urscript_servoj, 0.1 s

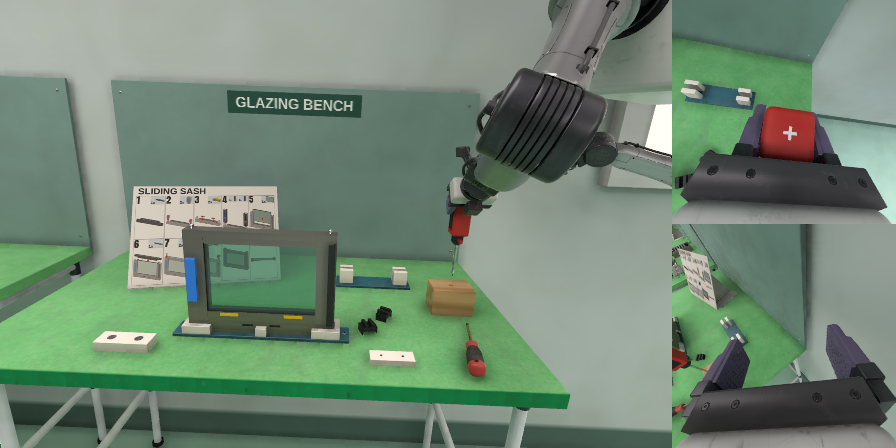R joints -20 31 -33 140 -18 -41 -148, 329 -116 366, 85 40 -34, 42 -91 0, 94. L joints -33 50 -25 134 -7 -29 -145, 273 217 280, 70 -42 -57, -51 -86 0, 42. Torso joints 681. Base. Camera -320 907 455, 84 -48 -26, -49 -87 4
servoj([-0.3464, 0.5371, -0.5787, 2.4367, -0.3167, -0.7100, -2.5826]) # right
rq_move(0) # right
servoj([-0.5714, 0.8776, -0.4276, 2.3379, -0.1205, -0.5098, -2.5280]) # left
rq_move(141) # left
set_torso([0.681])
set_base([0.000, 0.000, 0.0000])

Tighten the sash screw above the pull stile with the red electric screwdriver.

servoj([-0.3457, 0.5365, -0.5788, 2.4359, -0.3166, -0.7098, -2.5826]) # right
servoj([-0.5547, 0.8896, -0.4031, 2.3570, -0.1030, -0.5742, -2.5102]) # left
rq_move(170) # left
